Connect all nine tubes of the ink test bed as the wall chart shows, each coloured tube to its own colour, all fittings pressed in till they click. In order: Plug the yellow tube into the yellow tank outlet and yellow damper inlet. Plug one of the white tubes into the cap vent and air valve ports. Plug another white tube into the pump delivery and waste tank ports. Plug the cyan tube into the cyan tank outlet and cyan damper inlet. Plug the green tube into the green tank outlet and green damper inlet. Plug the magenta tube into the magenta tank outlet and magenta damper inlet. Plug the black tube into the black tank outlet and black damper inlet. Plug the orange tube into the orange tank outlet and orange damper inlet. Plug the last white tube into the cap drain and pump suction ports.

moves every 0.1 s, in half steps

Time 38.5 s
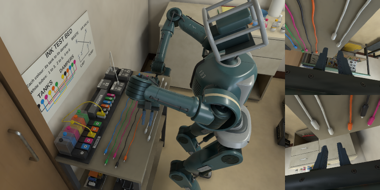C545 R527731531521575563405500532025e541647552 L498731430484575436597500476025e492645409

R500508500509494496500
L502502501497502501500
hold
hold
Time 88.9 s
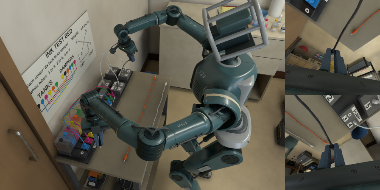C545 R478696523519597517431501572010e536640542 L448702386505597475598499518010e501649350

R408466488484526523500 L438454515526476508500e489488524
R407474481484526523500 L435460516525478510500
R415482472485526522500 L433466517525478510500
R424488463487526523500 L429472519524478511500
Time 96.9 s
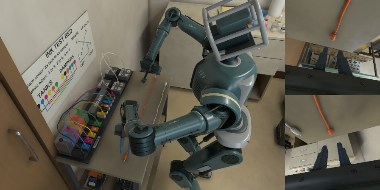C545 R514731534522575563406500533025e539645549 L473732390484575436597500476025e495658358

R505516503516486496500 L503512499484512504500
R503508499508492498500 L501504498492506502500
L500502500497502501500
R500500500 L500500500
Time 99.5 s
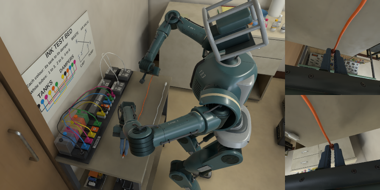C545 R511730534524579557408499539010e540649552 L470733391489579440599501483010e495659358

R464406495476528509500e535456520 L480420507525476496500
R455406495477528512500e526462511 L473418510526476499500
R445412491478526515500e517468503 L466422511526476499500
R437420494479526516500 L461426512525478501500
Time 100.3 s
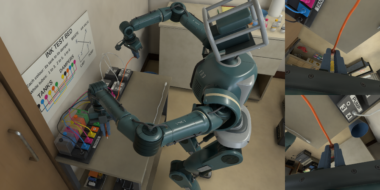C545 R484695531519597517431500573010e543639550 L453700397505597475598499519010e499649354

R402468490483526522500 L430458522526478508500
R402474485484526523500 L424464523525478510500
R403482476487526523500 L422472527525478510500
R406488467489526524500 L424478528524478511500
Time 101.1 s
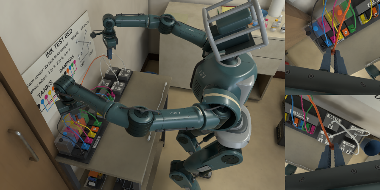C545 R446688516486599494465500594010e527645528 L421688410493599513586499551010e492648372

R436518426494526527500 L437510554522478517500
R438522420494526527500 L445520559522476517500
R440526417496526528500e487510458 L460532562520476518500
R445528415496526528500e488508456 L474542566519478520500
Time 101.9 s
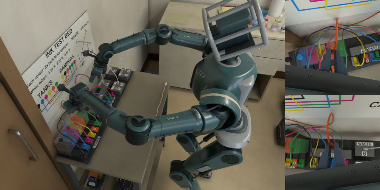C545 R424700480447585503504500600010e522648510 L413702432459585533564501577010e492657365

R538536439502512524500e512460500 L570534490517488519500
R561536462501506522500e518452522 L564536486515496518500
R570542478501502519500e514468531 L556544486512500516500
R564560481501500519500e502506529 L545558489511500513500
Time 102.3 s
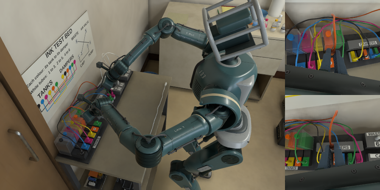C545 R436708470433574507510499599010e525640513 L427710429446574539559501581010e501660348

R548572484500500516500e493528517 L532566493510500510500
R528570488e488534500 L516562496506502506500
R513556494 L508546498
R506538497 L504532498
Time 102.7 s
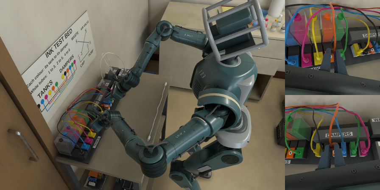C545 R443722468428569508511500599010e523647514 L431723428442569543559500581010e503666344

R501520498e496520502 L500518500
R501508498e496516502 L500506500
R500502500 L500502500
hold
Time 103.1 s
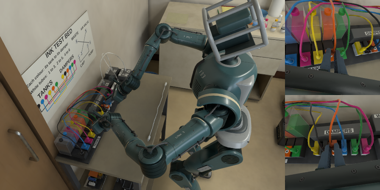C545 R443725467428569508511500599010e522650515 L431725428442569543559500580010e503667344

hold
R500510500501500503500 L500510500
R500518500500500504500 L500516500
R500518500 L500516500
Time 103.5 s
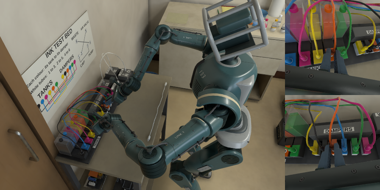C545 R443727467427568508511500599010e522651514 L431727428442570543559500580010e503668345

R500512500e498514503 L500510500
R500510500e498520508 L500510500
R499512502e498522511 L500512500
R500514500 L500516500
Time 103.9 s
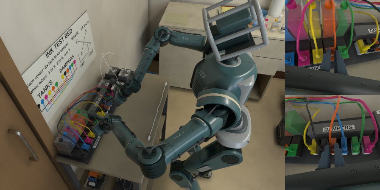C545 R443730467427568508511500599010e521655516 L431729428442569543559500581010e503669345

R500518500 L500518500
R500522500 L500522500
R500526500 L500526500
R500524500
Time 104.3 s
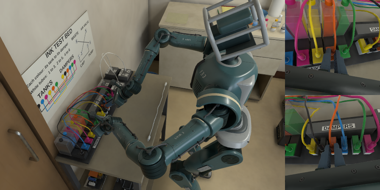C545 R443731467426566508511500599010e521657516 L431731428441568543559500581010e503671345

L500518500
R503518499500500496500
hold
R503516499 L500516500
R502508501 L500508500
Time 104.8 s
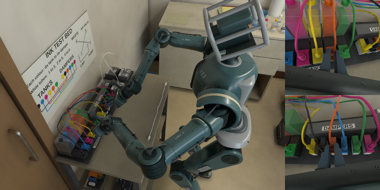C545 R443731467426566508511500599010e521658516 L431731428441568543559500581010e503671345

R502502501500500496514 L500502500498500496515
R502500501500500496509 L500500500498500496509
hold
hold
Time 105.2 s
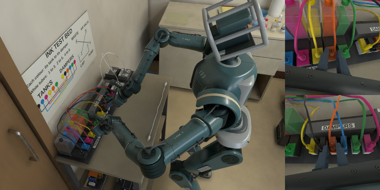C545 R443731468427568508511500599019e521657516 L431731428442570543559500581019e503670345

hold
R503496499 L503498499
R510492499 L506494497
R521484500499496497500 L511486493498502499500
R530480504500492493500 L516482488496504495500e506476490
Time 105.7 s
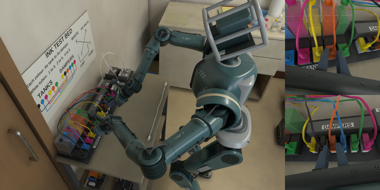C545 R445730468428569507510500600019e522655518 L432730427443570542560500580019e503669344

R541476510500486484500 L524478486491512488500
R548476516500480477506 L531476486485518482506
R554476522500478472500e528452548 L538478487482520478500
R558480527501476470500 L541482489480522479500
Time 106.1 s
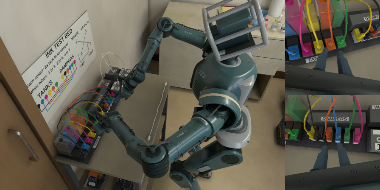C545 R456724471439579498496500600025e526646527 L439725424457580541569500573025e505663342

R559484530502474469500 L544482488480522479500
R558488531504474470500 L544484491479522481500
R557492533505476471500 L546488492479522481500
R558494536507476472500 L546490492478522483500
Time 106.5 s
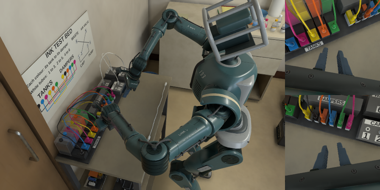C545 R469721477458590490478500597025e533641537 L449721422475591533580500560025e505659343

R558494536510474471500 L545492494477522484500
R557496537510474471500 L547494495477522484500e489476519
R557500537510476471500 L549498496474520485500e487476523
R556500539512476472500 L549498496473520487500
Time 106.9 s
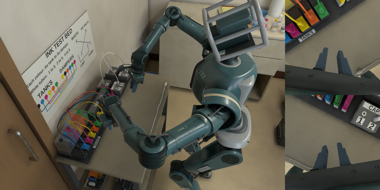C545 R481720485480598491459500591025e537641545 L459720421490598518589500546025e503655347

R556500539515476474500e511494513 L550500497475522488500
R556500539514476476500e509490508 L550502497475522488500
R556502539516476477500 L549502498474520489500
R554502538517476475500 L549502498473522491500
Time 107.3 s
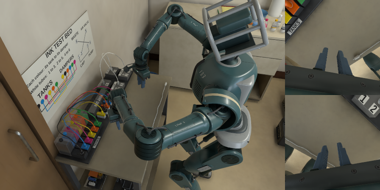C545 R494720494499600500443500582025e540640547 L470720420500600499595500531025e499652352

R554504538518476476500 L549504498473522491500
R556504539519476479500 L549506498472522493500
R555506541521476480500 L551506499473520494500
R556506539521476480500 L552506498472520496500
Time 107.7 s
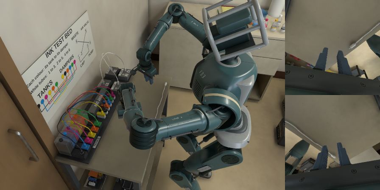C545 R506721503515598515429500570025e541639548 L482721420503598478599500515025e496649360

R556508539521474480500e501488494 L550508497472522496500
R556508539523474481500 L549510498471522497500e482488555
R556510539523476483500 L550514497470520499500e483488562
R556514539525476484500 L548518497472522500500
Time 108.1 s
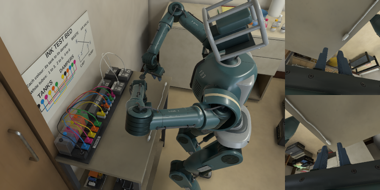C545 R518723511523591535417500555025e541637547 L493724419499590457600500498025e492647372

R553520535524476486500e489510491 L543522497474522501500
R549524531526476487500e482528494 L539526497473520503500
R538528526526476487500e473532482 L529528498473520503500
R527528518525476489500e466526467 L516526500473520503500
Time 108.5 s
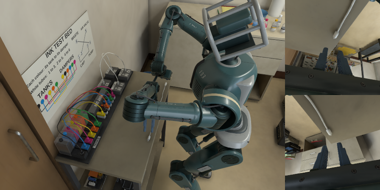C545 R529729518523579556408500539025e537641545 L501729418489579440598500482025e489650388

R514522508521480491500 L507520500477518503500
R506516501516486496500 L504514500484514504500
R502508501510492499500
L500502500
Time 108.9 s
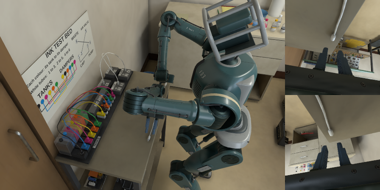C545 R531732519519571568404500528025e532645538 L502733418480571432596500472025e488653398

L500500500500500500500
hold
R498504499498500499492 L500504500500500500492
R498524499 L496524502
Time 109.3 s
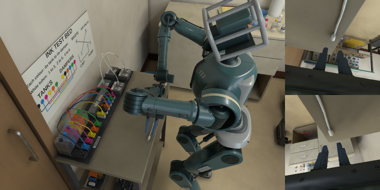C545 R531732519519571568404500528019e532645538 L502733418480571432596500472024e488653398

R496544500 L494544503
R496546500 L495544501
R500536500e491534499 L497534501
R500522500e498532508 L500522500
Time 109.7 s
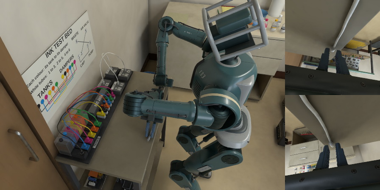C545 R530741519520571568404500528017e529652537 L501741419480571432596500472017e488659400

R500512500e501522510 L502512501
Re502512508 L500506500
hold
R500504500500500500500
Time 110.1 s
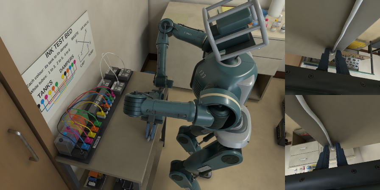C545 R530743519520571568404500528017e529655538 L501743419480570432596500472017e488660401

R500504500500500500483 L500502500501500498483
hold
hold
L503502499500500500500
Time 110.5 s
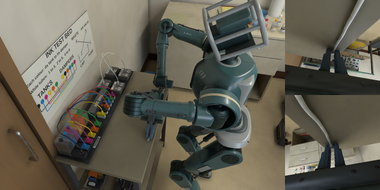C545 R530743519520570568404500528010e529655538 L501743419480571432596500472010e488660400

hold
L500502500
hold
hold
R502498501 L500496500
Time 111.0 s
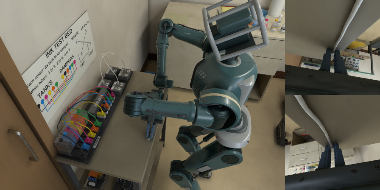C545 R530743519519570568404500528010e529655538 L501743419480571432596500472010e488660401

R499490502497502501500 L499486502503498499500
R496474502489510503500 L499470506511490497500
R495462501481518505500 L497454510519484495500
R495450501476522509500 L494440515524482495500
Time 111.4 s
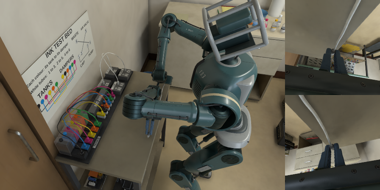C545 R529736520523578559407500536010e534651544 L501735420488578438598500480010e488655394

R492440502475524511500 L492430521525480496500
R489434503475524511500 L492424526527478497500
R485434503475524511500 L489424531529478498500e517456450
R481434505476524514500 L485428538529478498500e518462462
